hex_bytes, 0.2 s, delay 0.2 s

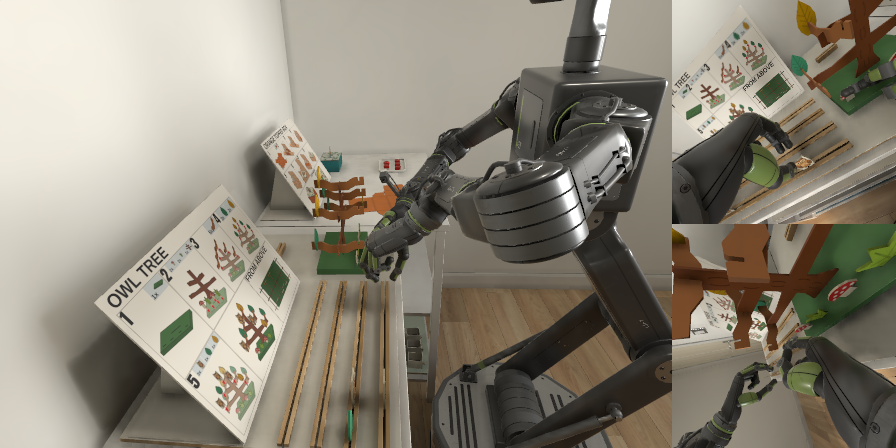R 99 433 818, -5 -28 -96, -73 67 -16, 0, tips 33 78 95, 29 110 122, 5 40 64, -10 37 59, -22 37 55. L 71 454 668, -6 100 1, 99 6 -12, 20, tips 15 -29 124, 24 -64 125, 6 -64 125, -10 -40 66, -22 -39 60. Base. Camera 554, -3 44 90, 100 7 0

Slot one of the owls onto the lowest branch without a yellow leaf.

8058037FA800800800FFF8008008008008008008008008008008008008008008008057FD7FA800800800CA5800800800800800800800800800800800800800800800800800800
